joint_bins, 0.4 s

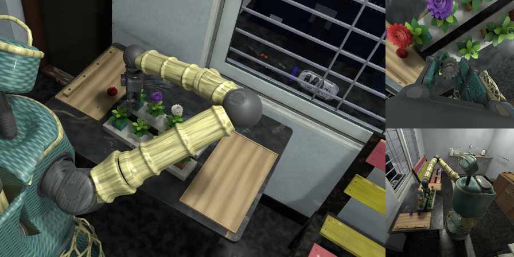R joints 128 38 61 127 112 70 -49, 550 -76 199, 0 1 -100, -80 -60 -1, 37. Torso joints 533. Base. Camera -382 -664 1428, 60 20 -77, 48 -86 15

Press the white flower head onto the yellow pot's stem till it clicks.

140 168 116 136 124 144 100 82 128 128 128 128
